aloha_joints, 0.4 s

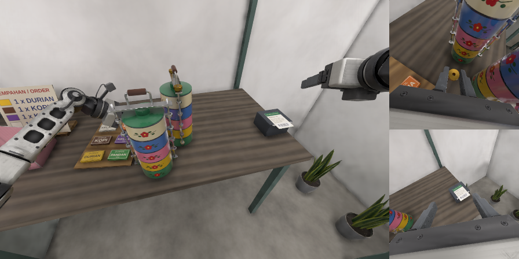R joints 125 80 -109 130 56 -71 -115, 476 -334 335, 81 -14 -57, -17 -99 0, 84. L joints 47 40 -33 71 -89 71 -57, 586 229 132, 34 -68 -65, -90 -45 0, 25. Torso joints 382. Base. Head 0 42. Camera 124 0 502, 74 0 -67, 0 -100 0
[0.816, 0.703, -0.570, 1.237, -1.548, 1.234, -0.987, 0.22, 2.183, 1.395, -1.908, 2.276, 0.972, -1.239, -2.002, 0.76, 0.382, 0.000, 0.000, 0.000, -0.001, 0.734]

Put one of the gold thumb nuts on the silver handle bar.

[0.813, 0.901, -0.486, 1.456, -1.480, 1.292, -0.787, 0.00, 2.183, 1.395, -1.908, 2.276, 0.972, -1.240, -2.002, 0.76, 0.382, 0.000, 0.000, 0.000, -0.004, 0.734]
